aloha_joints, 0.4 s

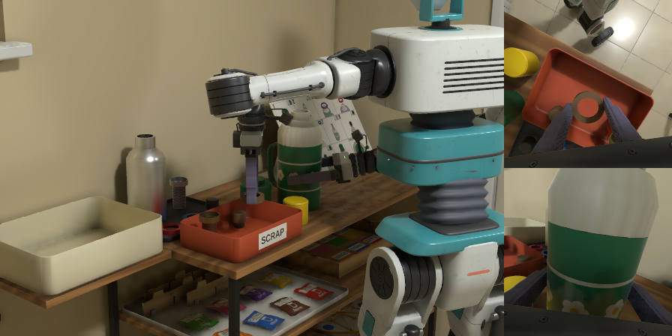R joints 43 19 -87 87 -63 -9 -70, 470 174 94, 44 88 -18, 89 -45 0, 123. L joints 101 103 -114 137 79 -82 -81, 255 388 122, 0 -1 -100, -89 45 -1, 58. Torso joints 397. Base. Camera -1477 1136 725, 88 -38 -27, -40 -92 0
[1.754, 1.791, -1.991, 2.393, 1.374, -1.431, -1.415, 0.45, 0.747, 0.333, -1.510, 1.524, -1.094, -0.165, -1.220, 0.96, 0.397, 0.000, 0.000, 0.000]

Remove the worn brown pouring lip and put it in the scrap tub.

[1.578, 1.862, -2.173, 2.269, 1.163, -1.128, -1.660, 0.38, 0.747, 0.333, -1.511, 1.526, -1.093, -0.167, -1.221, 0.88, 0.397, 0.000, 0.000, 0.000]
